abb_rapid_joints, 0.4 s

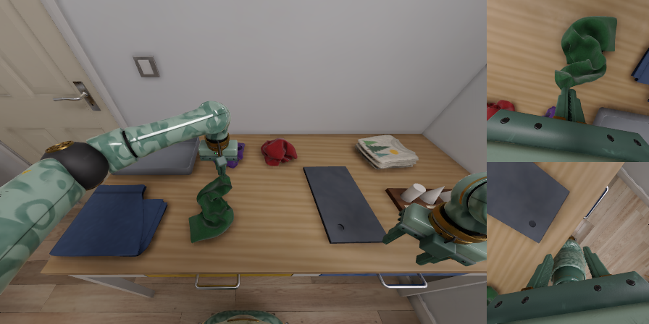R joints 48 98 -60 140 106 -88 112, 275 -381 170, -1 0 -100, -66 -75 0, 57. L joints 82 18 -80 80 112 -113 -83, 526 73 161, 0 0 -100, 1 100 0, 3. Torso joints 340. Base. Head 0 46. Camera 146 0 598, 70 0 -72, 0 -100 0
T_ROB_R: MoveAbsJ [48.1,98.3,-59.6,139.8,106.2,-88.0,112.1], vmax, fine, tool0;
T_ROB_R: g_MoveTo 57.3;
T_ROB_L: MoveAbsJ [81.9,18.0,-80.5,80.2,112.0,-112.7,-82.8], vmax, fine, tool0;
T_ROB_L: g_MoveTo 2.5;
Set_torso [340.0];
Set_base [0.0,0.0,0.0];
Set_head [-0.1,45.8];

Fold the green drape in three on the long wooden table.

T_ROB_L: MoveAbsJ [90.8,18.9,-81.7,86.5,124.1,-118.6,-73.4], vmax, fine, tool0;
T_ROB_L: g_MoveTo 0.6;
Set_base [0.0,-0.1,0.0];
